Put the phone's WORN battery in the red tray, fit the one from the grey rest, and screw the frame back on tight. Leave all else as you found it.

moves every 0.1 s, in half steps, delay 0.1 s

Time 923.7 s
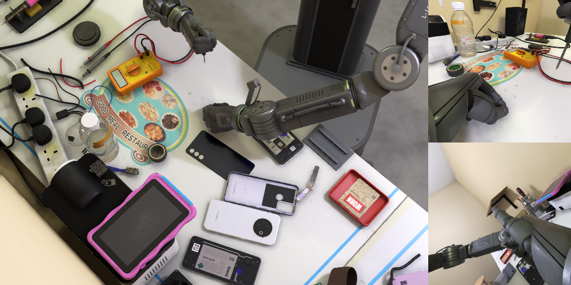C567 R499799444598492483482485403000t559578567i519536549m505534543r490533539l477530541e447754524 L492843418485577562597500523000t513466603i514455604m505463556r492465550l482466545e589783410

R476500608
R478500603
R485498573
hold
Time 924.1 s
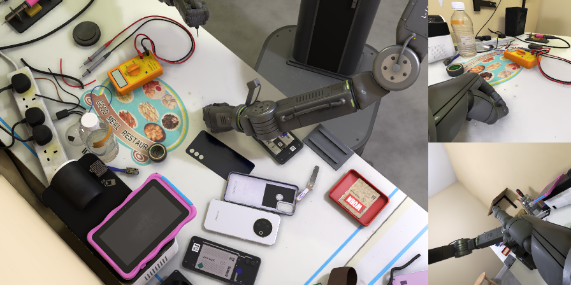C567 R495799462598492483482485403000t559578567i519536549m505534543r490533539l477530541e446743525 L492843418485577562597500523000t513466603i514455604m505463556r492465550l482466545e589783410

Ll500500501
R502500504 Lt499502501i499498501m500500506r500501506l500501505
Lt499499501i500501501
Li500502501
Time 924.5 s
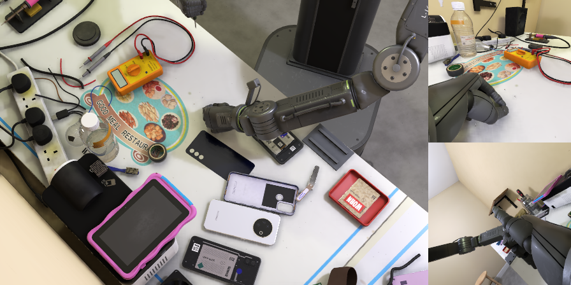C567 R494799465598492484483485403000t559578567i519536549m505534543r490533539l477530541e446743525 L492843418485577562597500523000t514466604i514454605m505463560r492466553l482467548e589783410

Lt499498501i500504500
Lt500498499
L503496503t499494498i501507498m500500498r500500498l500500498
L503490503498500501500i501508497m500500497
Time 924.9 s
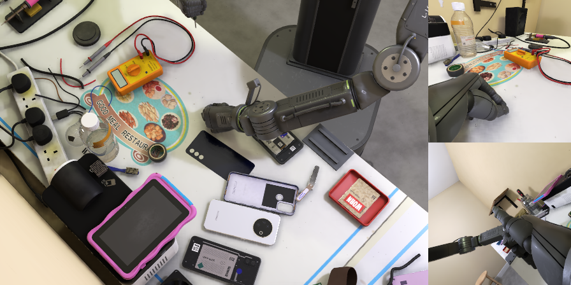C567 R494799465598492484483484403000t559578567i519536549m505534543r490533539l477530541e446743525 L492843418485577562597500523000t514465604i514455606m505463562r492466556l482467550e589783410

L502488504486500497500t500494498r500500497l501500498e500472480
L501490502486498497500i501506498m500500497l501500498e497470482
L501494502488500498500r500500498
L503496501496500500500m500500498r500500498l500499498
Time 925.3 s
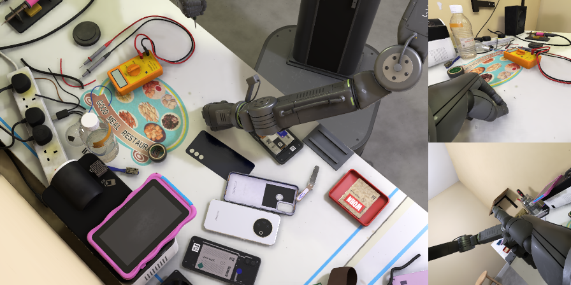C567 R494799465598492484483484403000t559578567i519536549m505534543r490533539l477530541e446743525 L492842418486581558597500524000t513465604i514456606m505463558r492466553l483467547e589779407

Lt500495499i501506498r500499498
L503498501
hold
Lt500495498i501505498
hold
